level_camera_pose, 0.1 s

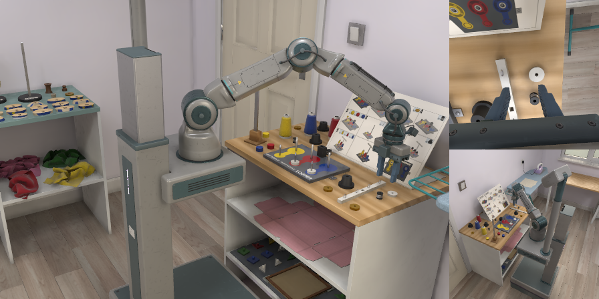R 547 699 1438, -2 100 0, 54 1 -84, 46. Base. Camera 1524, 0 39 92, 100 -1 0
R637675609498600500554501416046 B500500500

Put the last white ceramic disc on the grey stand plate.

R642679606499600500554500416046
